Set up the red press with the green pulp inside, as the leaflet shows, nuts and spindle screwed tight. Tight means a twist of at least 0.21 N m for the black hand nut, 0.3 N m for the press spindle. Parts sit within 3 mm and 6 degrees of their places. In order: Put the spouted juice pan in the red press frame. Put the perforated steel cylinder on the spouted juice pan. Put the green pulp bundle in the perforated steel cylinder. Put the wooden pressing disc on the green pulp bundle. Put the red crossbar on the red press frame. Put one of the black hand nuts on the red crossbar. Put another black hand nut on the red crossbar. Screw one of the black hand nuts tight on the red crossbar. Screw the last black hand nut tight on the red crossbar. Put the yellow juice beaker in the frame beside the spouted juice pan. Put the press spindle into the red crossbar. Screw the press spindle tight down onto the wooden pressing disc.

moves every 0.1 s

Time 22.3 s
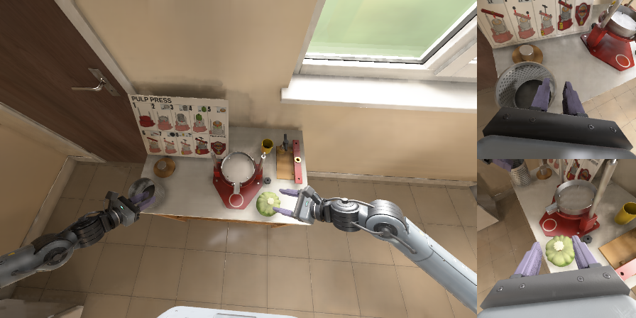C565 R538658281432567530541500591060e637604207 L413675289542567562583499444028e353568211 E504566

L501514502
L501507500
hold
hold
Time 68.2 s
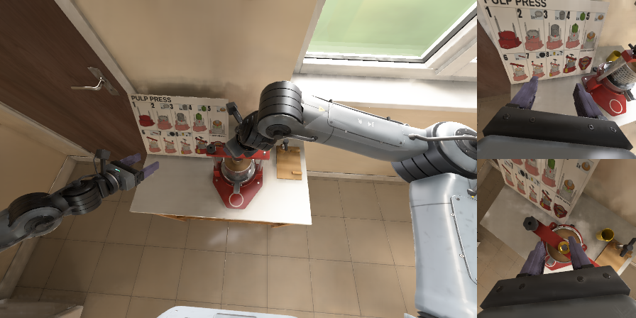C565 R498628320473591531575500566046e588568284 L420642314532561572592500460070e353567211 E504566

R523505499489508491500e492474502 Le500500500
R518505500492506493500e492478501
R511503499495504495500e496483500
R504501500e498491500
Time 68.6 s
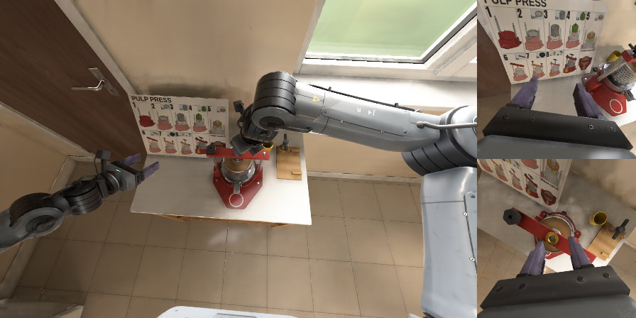C565 R505630320484596523581500559046e585559284 L420642314532561572592500460070e353567211 E504566

R501500500e500499500
hold
hold
hold
B501501500
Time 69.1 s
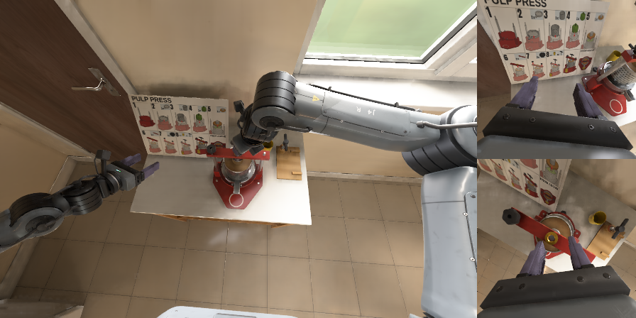C565 R505630320484596523581500559046e585558284 L420642314532561572592500460070e353567211 E504566

B508503500
B522506500
R499499503 B537510500
B547513500
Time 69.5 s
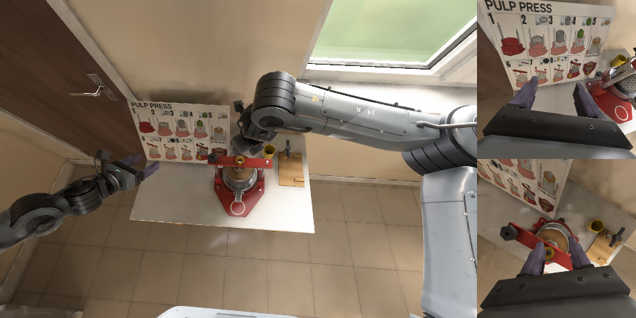C565 R505630320484596523581500559046e586558282 L420642314532561573592500460070e354567208 E504566

B550515500
B548514500
B541512500
B528508500
